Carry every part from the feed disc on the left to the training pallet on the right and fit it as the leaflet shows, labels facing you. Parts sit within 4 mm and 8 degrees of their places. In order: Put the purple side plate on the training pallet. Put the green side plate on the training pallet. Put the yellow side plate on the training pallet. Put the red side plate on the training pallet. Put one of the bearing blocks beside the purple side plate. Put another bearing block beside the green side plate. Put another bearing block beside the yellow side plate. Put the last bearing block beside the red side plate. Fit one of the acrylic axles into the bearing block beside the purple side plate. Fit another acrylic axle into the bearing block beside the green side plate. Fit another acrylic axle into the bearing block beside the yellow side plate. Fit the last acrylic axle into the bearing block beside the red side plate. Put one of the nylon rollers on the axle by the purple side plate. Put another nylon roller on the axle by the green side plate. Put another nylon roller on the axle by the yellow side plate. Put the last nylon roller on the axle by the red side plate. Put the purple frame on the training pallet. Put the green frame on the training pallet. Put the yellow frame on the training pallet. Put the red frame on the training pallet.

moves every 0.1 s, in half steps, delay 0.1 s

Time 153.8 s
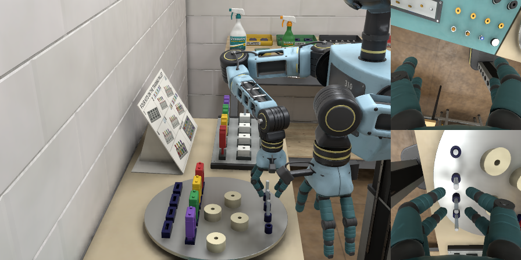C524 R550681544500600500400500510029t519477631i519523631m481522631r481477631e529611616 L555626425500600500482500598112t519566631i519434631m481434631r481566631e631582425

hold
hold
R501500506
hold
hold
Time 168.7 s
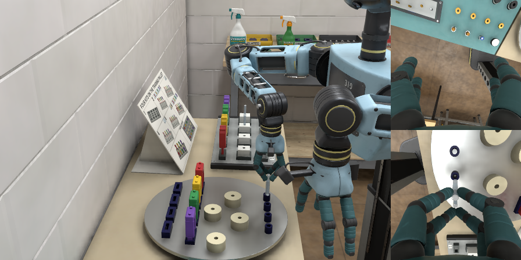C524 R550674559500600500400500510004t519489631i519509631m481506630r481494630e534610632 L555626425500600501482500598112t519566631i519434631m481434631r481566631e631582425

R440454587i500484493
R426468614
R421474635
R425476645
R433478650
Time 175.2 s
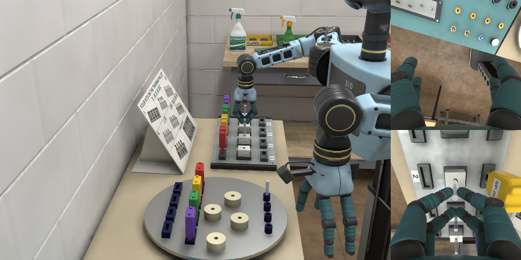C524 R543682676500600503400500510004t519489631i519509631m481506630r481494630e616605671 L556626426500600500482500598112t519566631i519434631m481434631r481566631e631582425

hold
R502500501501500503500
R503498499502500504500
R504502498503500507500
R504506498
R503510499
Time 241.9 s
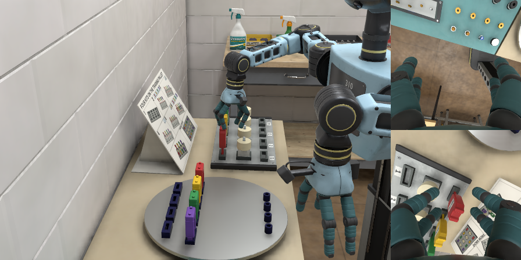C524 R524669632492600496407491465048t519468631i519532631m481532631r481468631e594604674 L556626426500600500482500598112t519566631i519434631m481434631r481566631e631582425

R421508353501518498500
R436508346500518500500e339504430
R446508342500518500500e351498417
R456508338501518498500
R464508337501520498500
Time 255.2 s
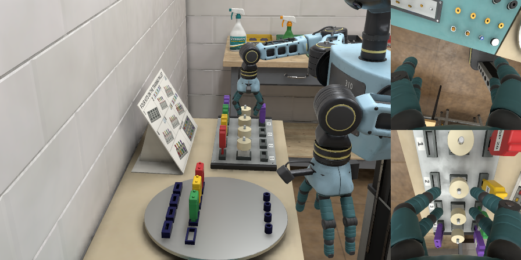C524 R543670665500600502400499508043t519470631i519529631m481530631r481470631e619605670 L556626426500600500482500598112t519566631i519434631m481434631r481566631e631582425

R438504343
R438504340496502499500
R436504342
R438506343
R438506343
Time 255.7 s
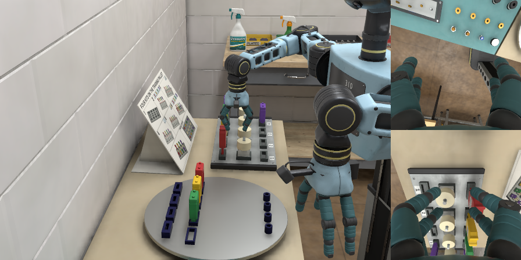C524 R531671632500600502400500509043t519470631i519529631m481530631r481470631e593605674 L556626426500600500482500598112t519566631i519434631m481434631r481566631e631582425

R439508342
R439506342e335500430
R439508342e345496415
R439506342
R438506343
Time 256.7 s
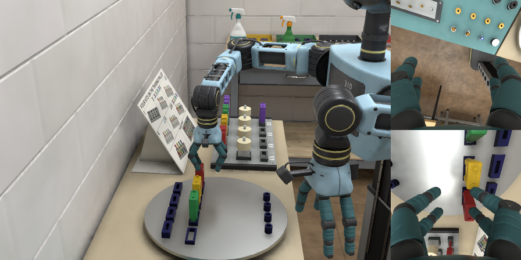C524 R505674566501600501400501509043t519470631i519529631m481530631r481470631e535607635 L555626425500600500482500598112t519566631i519434631m481434631r481566631e631582426

R453506375
R465504406498502503500
R480502445
hold
R497498493498500503500
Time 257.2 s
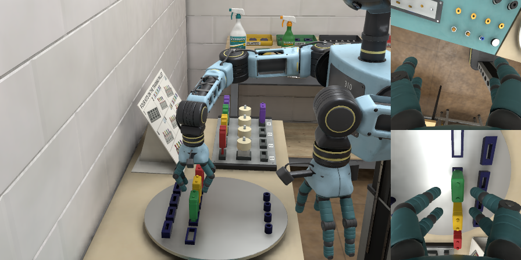C524 R496676542501600501400501510043t519470631i519529631m481530631r481470631e528608610 L555627425500600500482500598112t519566631i519434631m481434631r481566631e632582426

hold
hold
hold
R502514501t500506500i500496501m500495500r500504501
R501528503
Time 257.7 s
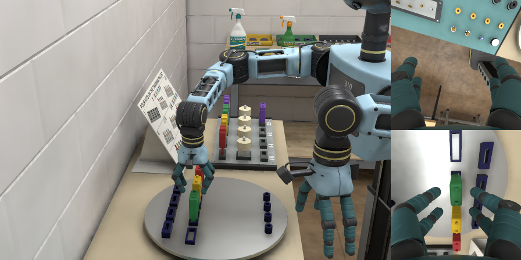C524 R495675541500600500400500510043t519470631i519529631m481530631r481470631e528609609 L555626425500600500482500598112t519566631i519434631m481434631r481566631e632582426

R502536504t500506500i500495500m500495500r500505500
R502536504t500506500i500494500m500495500r500505500
R502528504t500506500i500494500m500495500r500506500
R502520501t500506500i500495500m500495500r500505500
R502510501t500506500i500494500m500495500r500505500
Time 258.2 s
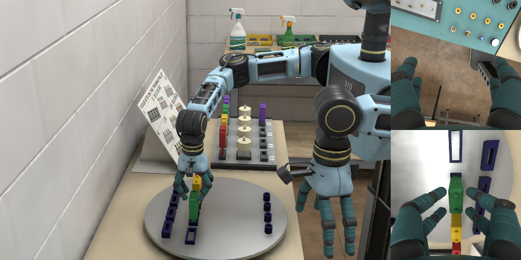C524 R495682541500600500400500510026t519480631i519522631m481523631r481477631e528612608 L555626425500600500482500598112t519566631i519434631m481434631r481566631e632582426

Rt500506500i500494500m500495500r500505500
Rt500500499i500499500m500495500r500505500
Ri500500499m500501500r500503500
Rt500507497i500490496m500492497r500507497
Rt500513496i500483494m500485494r500514494
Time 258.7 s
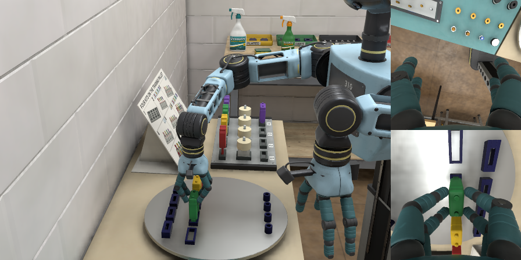C524 R495683541500600500400500510022t519482631i519520631m481520631r481482632e528612608 L556626425500600500482500598112t519566631i519434631m481434631r481566631e632582426

R502486504t500516495i500478492m500479492r500519492
R502460504i500478491m500480492
R502422511e499460516
R504386522e500444529
R507368539498500499500e504440544
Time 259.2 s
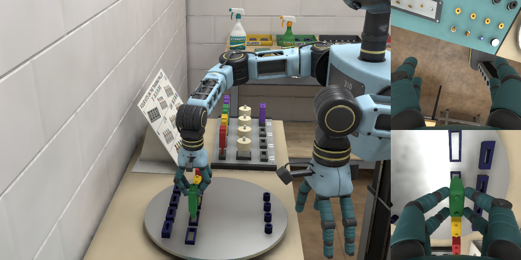C524 R495676541500600500400500510018t519485631i519519631m481518631r481483631e528610609 L555626425500600501482500598112t519566631i519434631m481434631r481566631e632582426

R510366553498500499500e508442552
R512392574e516456569
R518430597e525474587
R525466622e537488605
R536492641498500499500e553502624
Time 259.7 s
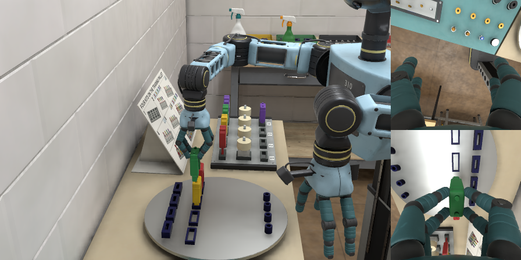C524 R497653555499600499400499510018t519485631i519519631m481518631r481483631e530599623 L555626425500600501482499598112t519566631i519434631m481434631r481566631e632581426

R544506654e570506631
R554512658e586510629
R561514658499500497500e600514622
R566512655e616514617
R570512653499500497500e627512602
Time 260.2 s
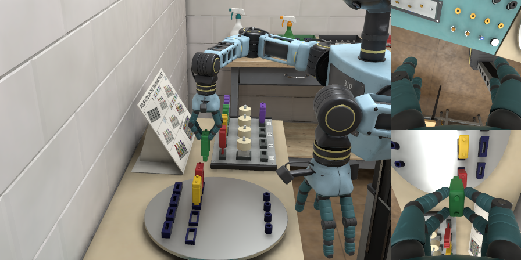C524 R506655587499600497400499510018t519485631i519519631m481518631r481483631e545600651 L555626426500600501482499598112t519566631i519434631m481434631r481566631e632582425

R574514650498500499500
R579514649
R582514649
R584514646499500497500
R587514645499500497500
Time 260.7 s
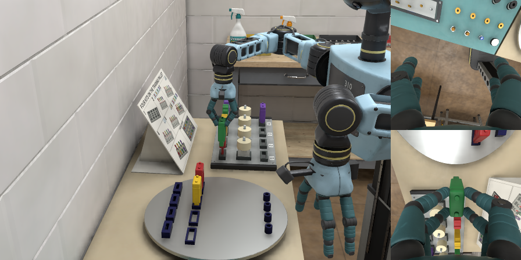C524 R520657618499600495400499510018t519485631i519519631m481518631r481483631e575604670 L555626426500600501482499598112t519566631i519434631m481434631r481566631e631582425

R588514643
R589512642
R592512641498500499500e642508477
R592512641e629514468
R591516643
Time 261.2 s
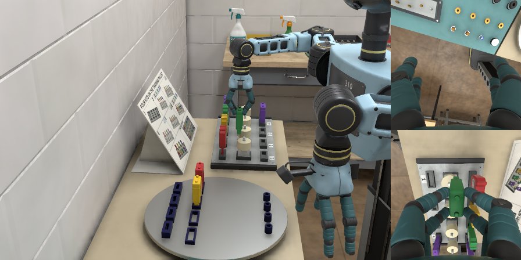C524 R537660649499600494400500509018t519485631i519519631m481518631r481483631e609606673 L556626426500600501482500598112t519566631i519434631m481434631r481566631e631582425

R589520642
R586532639501500498500
R581550636500500500500e550504474
R576568630e536512479
R570580624
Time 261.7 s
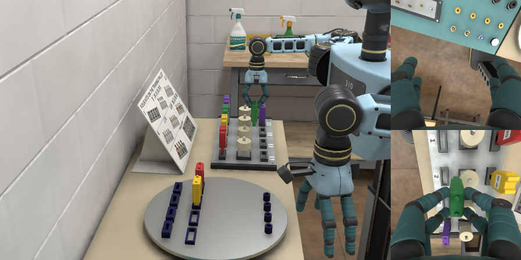C524 R554667678499600492400500509018t519485631i519519631m481518631r481483631e628607666 L556626426500600500482500598112t519566631i519434631m481434631r481566631e631582425

R562578608501500498500
R549566587
R534546560
hold
R508510513
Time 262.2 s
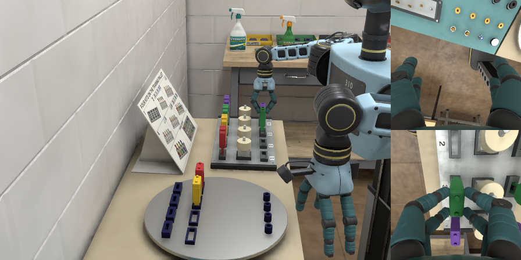C524 R564681697499600491400500509018t519485631i519519631m481518631r481483631e630610665 L556626426500600500482500598112t519566631i519434631m481434631r481566631e631582425

hold
R502500501
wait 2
R499500497500498500500
R498504496500496500500
R499508497
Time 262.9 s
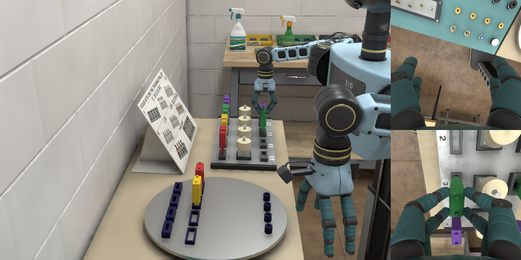C524 R564682698499600492400500509018t519485631i519519631m481518631r481483631e629610665 L556626426500600500482500598112t519566631i519434631m481434631r481566631e631582425

R501510498500496500500
R502508504
R503504507
R502504504502500501500
R501506498504500501500
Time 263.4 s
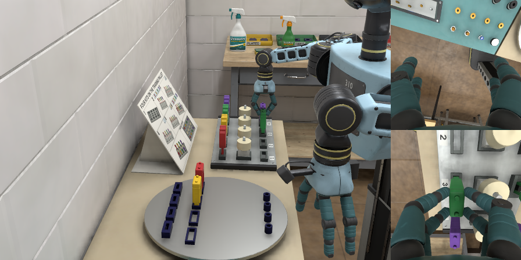C524 R564683698500600492400500507018t519485631i519519631m481518631r481483631e629610666 L556626426500600500482500598112t519566631i519434631m481434631r481566631e631582425

R502508494506500502500
R501508491509500501500
R502508489509500501500t499513495m500480491r500518492
R501510491509500501500
R502510494
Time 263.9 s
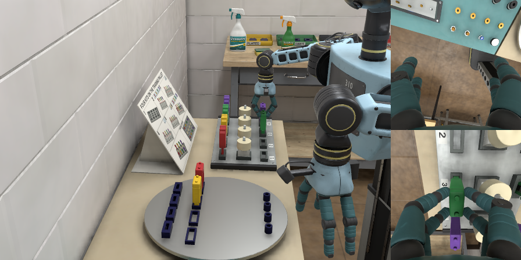C524 R564685697499600497400499507018t519485631i519519631m481518631r481483631e630610665 L556626426500600500482500598112t519566631i519434631m481434631r481566631e631582425

R501512496
R501508498
hold
hold
Rt500511496i500482493m500484493r500515494
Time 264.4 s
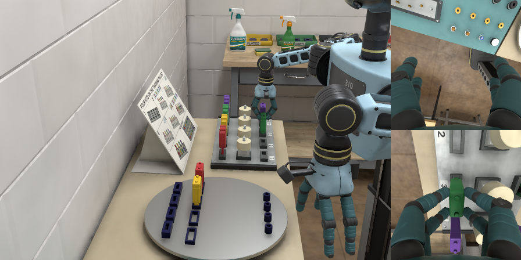C524 R564687696498600499400498507018t519484631i519519631m481518631r481483631e631610665 L556626426500600500482500598112t519566631i519434631m481434631r481566631e631582425

R502500501t500504499i500493498m500494498r500506498
Rt500499500i500501500m500501500r500499500
Rt500497500i500503500m500503500r500497500
Rt500495500i500505500m500504500r500495500
R500498500t500486500i500512500m500512500r500487500e501508498
R500480500t500488500i500509500m500510500r500490500
R500458500t500493500i500505500m500506500
R499426497
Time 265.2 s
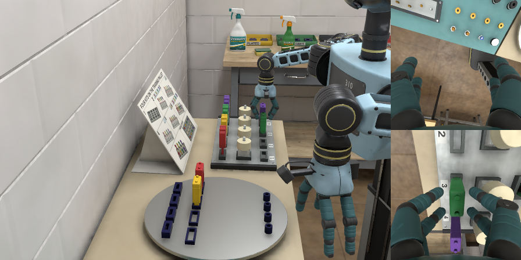C524 R564686696499600499400499507041t519472631i519529631m481528631r481473631e631610664 L556626426500600500482500598112t519566631i519434631m481434631r481566631e631582425

R493406493
R477414477
R456438458e486490510
R430464430e464500521
R408482405e449506528
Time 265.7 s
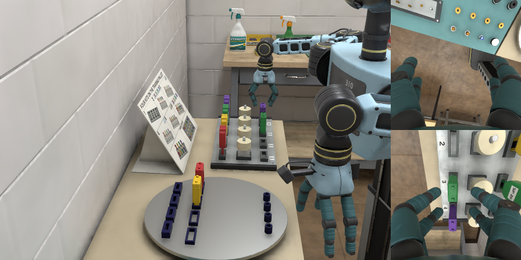C524 R561670693498600499400498507044t519470631i519530631m481530631r481471631e632606664 L556626426500600500482500598112t519566631i519434631m481434631r481566631e631582425

R396490387500502500500
R393494377500502500500
R394494371
R398494366
R403494363
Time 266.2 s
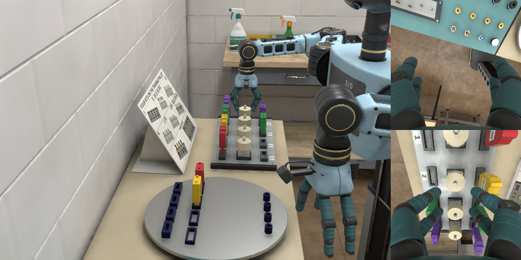C524 R541668670499600500400499508044t519470631i519530631m481530631r481471631e617606671 L556626426500600500482500598112t519566631i519434631m481434631r481566631e631582425

R407496360
R412496357
R416494354500502500500
R422494352
R427494348
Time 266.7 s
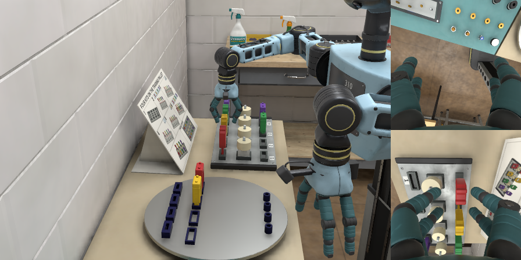C524 R521667641500600500400500508044t519470631i519530631m481530631r481471631e590605674 L555626426500600500482500598112t519566631i519434631m481434631r481566631e631582425

R434498345
R438500343e358490441 Le500500500
R444510342
R447518344
R454526342
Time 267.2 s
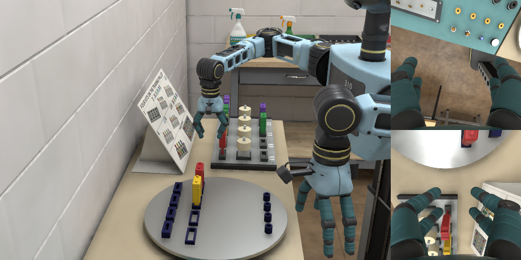C524 R508667608500600501400500509044t519470631i519530631m481530631r481471631e560604663 L555626426500600500482500598112t519566631i519434631m481434631r481566631e631582425

R459530341497502501500
R465532342e400510380
R469530348e418512380
R478524373e437508394
R485518402
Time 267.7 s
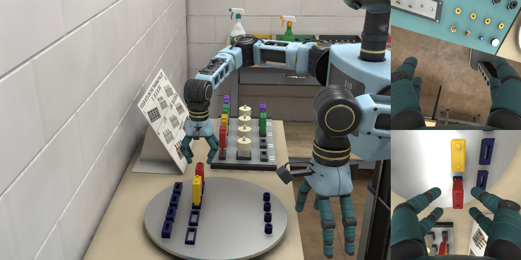C524 R499673575501600501400501510044t519470631i519530631m481530631r481471631e537605640 L555626425500600500482500598112t519566631i519434631m481434631r481566631e631582425

R494510442
hold
R499502494
hold
hold
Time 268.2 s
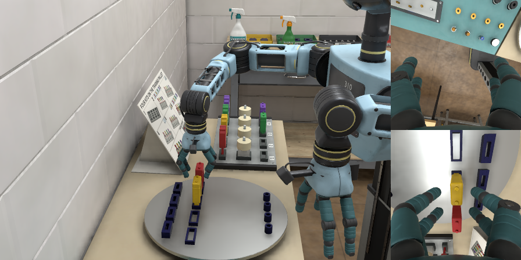C524 R498675562500600500400500510044t519470631i519530631m481530631r481471631e532606629 L555626425500600500482500598112t519566631i519434631m481434631r481566631e632582426

hold
hold
hold
R502498504
hold
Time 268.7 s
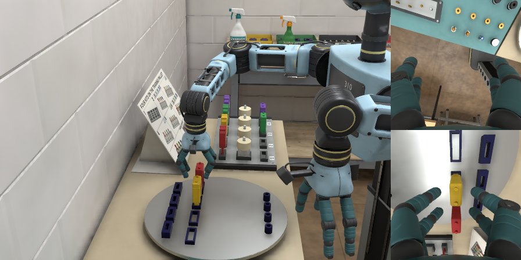C524 R497675562500600500400500510044t519470631i519530631m481530631r481471631e532606629 L555626425500600501482500598112t519566631i519434631m481434631r481566631e631582425

hold
R502500504
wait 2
R501514503t500506499i500494499m500495500r500504500
R502526501
R502536501t500505500i500495500r500505500
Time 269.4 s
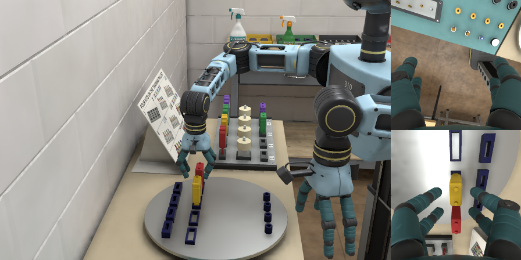C524 R497677562500600500400500510038t519473631i519528631m481528631r481472631e532607629 L555626425500600500482500598112t519566631i519434631m481434631r481566631e631582425

R502536501t500504500i500496500m500495500r500504500
R501528503t500504500i500496500m500495500r500504500
R502520504t500505500i500495500r500504500
R503512502t500504500i500495500m500496500r500504500
Rt500504500i500496500m500496500r500504500
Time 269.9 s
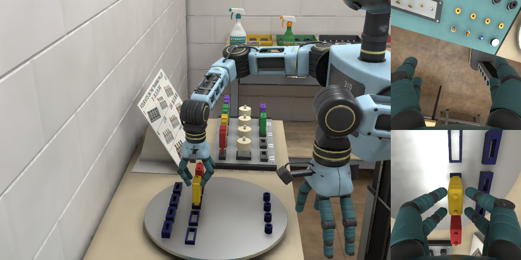C524 R497683562500600500400500509024t519480631i519521631m481522631r481478631e532610628 L555626425500600501482500598112t519566631i519434631m481434631r481566631e631582425

Rt500504500i500496500m500496500r500504500
Rt500499500i500501500m500496500r500504500
Ri500501500m500501500r500504500
Rt500505498i500493498m500494498r500506498
R501484503t500511497i500485495m500486495r500513495
R502456504t500514495i500479492m500479492r500519492
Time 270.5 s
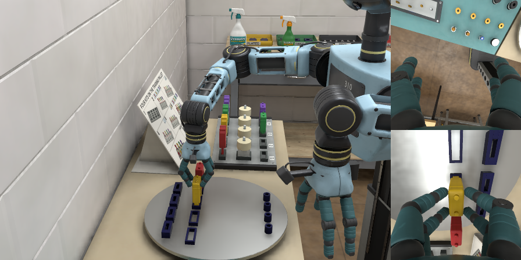C524 R497683562500600500400500510022t519482631i519520631m481519631r481482631e532610628 L555626425500600500482500598112t519566631i519434631m481434631r481566631e631582425

R504416512
R508380527m500481492e512448532 Le498500499
R511364544e521444546
R516364557e526446550
R521394575498500499500e537460562
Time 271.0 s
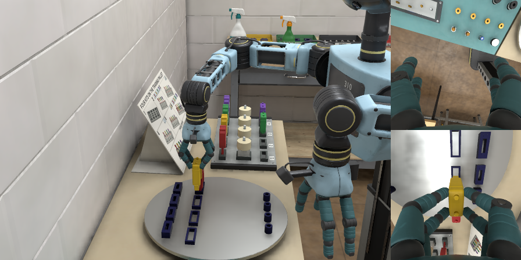C524 R498666566499600500400500510018t519484630i519518631m481518631r481483631e534603633 L555626425500600501482499598112t519566631i519434631m481434631r481566631e632582425

R530434598
R538472621498500499500
R549496643498500499500
R560508656498500499500
R569514661498500499500
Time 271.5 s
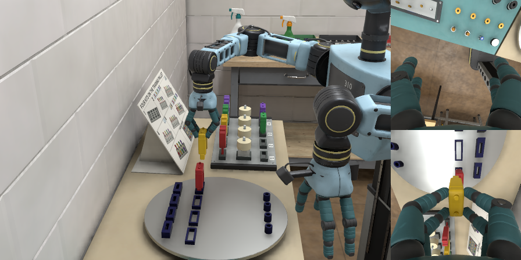C524 R503653586499600498400499509018t519484630i519518631m481518631r481483631e546599652 L555626425500600501482499598112t519566631i519434631m481434631r481566631e631582425

R575516659498500499500
R580516655
R587516652499500497500
R593516647499500497500
R600516644497500498500e672524519 Le500500500
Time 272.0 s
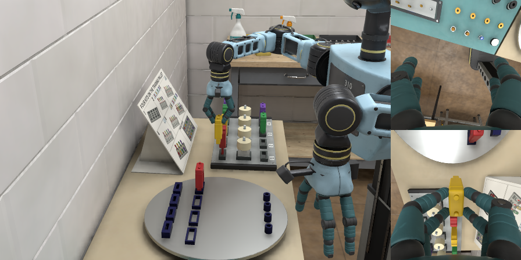C524 R517656619499600496400499509018t519484630i519518631m481518631r481483631e577603671 L555626426500600501482499598112t519566631i519434631m481434631r481566631e631582425

R605516640e674528501
R611518635
R617518629498500499500
R617524619
R610532608498500499500e622506450
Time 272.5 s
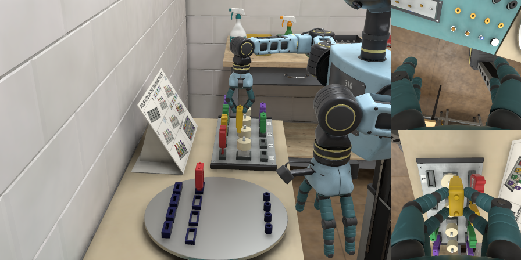C524 R538659649498600493400499509018t519484630i519518631m481518631r481483631e613608672 L556626426500600500482500598112t519566631i519434631m481434631r481566631e631582425

R599556592e596506452
R586588576e573510458
R571602559e549508468
R554596545e528502480
R538570529501500498500e517492490
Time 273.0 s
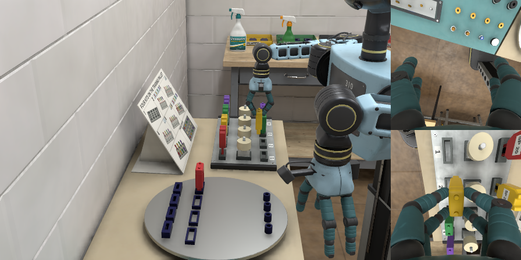C524 R557673668499600492400499509018t519484630i519518631m481518631r481483631e633610663 L556626426500600500482500598112t519566631i519434631m481434631r481566631e631582425

Re508492496
R510514507
hold
hold
hold
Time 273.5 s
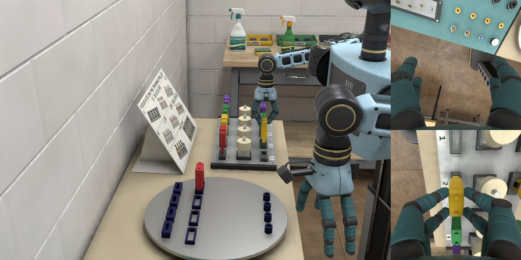C524 R562681672499600492400500510018t519484630i519518631m481518631r481483631e635609662 L556626426500600500482500598112t519566631i519434631m481434631r481566631e631582425

hold
hold
R499500497
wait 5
R500504500500498500500
R500508500
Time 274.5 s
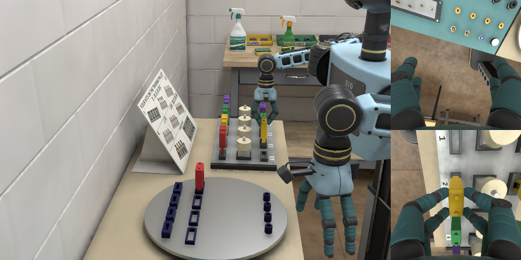C524 R562682671499600492400500509018t519484630i519518631m481518631r481483631e635609662 L556626426500600500482500598112t519566631i519434631m481434631r481566631e631582425

R500510500
R501510503
R503506507
R503506507
R502506501502500501500e502488501
